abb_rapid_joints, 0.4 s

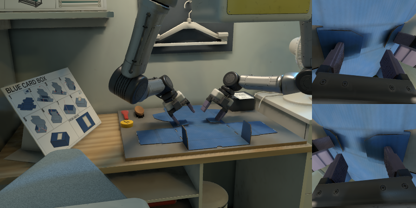R joints -2 17 -29 96 44 -66 29, 352 -82 57, 8 57 -82, -11 -81 -57, 76. L joints 12 20 -45 87 55 -65 24, 370 43 57, -8 -57 -82, -11 -81 58, 75. Torso joints 541. Base. Camera -768 541 479, 91 -29 -28, -31 -95 -2
T_ROB_R: MoveAbsJ [-2.2,17.2,-28.8,95.6,43.9,-65.5,29.4], vmax, fine, tool0;
T_ROB_R: g_MoveTo 75.5;
T_ROB_L: MoveAbsJ [11.9,20.1,-45.4,87.4,54.9,-64.9,23.8], vmax, fine, tool0;
T_ROB_L: g_MoveTo 75.4;
Set_torso [540.9];
Set_base [0.0,0.0,0.0];

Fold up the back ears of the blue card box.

T_ROB_R: MoveAbsJ [-2.5,18.7,-28.5,100.3,42.3,-69.2,32.8], vmax, fine, tool0;
T_ROB_R: g_MoveTo 76.0;
T_ROB_L: MoveAbsJ [12.4,21.9,-45.3,92.0,53.3,-68.3,27.7], vmax, fine, tool0;
T_ROB_L: g_MoveTo 76.0;
